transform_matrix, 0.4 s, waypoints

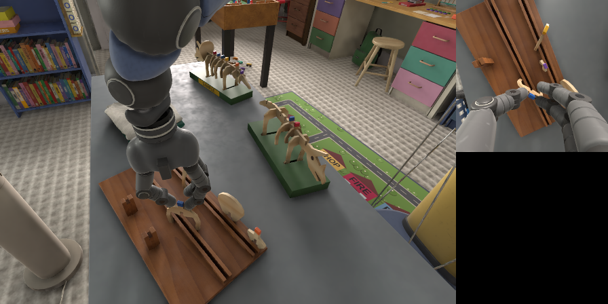R 937 8 101, -7 -6 -100, -100 0 7, 15, tips 0 -19 176, 15 19 178, -15 18 178. Camera 913 324 500, -17 -72 -67, -98 21 2
matrix: 0.007 -0.997 -0.072 0.937 -0.998 -0.002 -0.064 0.008 0.064 0.072 -0.995 0.101; gripper: 0.015; thumb: 0.000 -0.019 0.176; index: 0.015 0.019 0.178; middle: -0.015 0.018 0.178

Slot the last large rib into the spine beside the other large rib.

matrix: 0.006 -0.998 -0.070 0.938 -0.998 -0.002 -0.064 0.008 0.064 0.070 -0.996 0.097; gripper: 0.013; thumb: 0.000 -0.017 0.176; index: 0.015 0.016 0.178; middle: -0.015 0.015 0.178
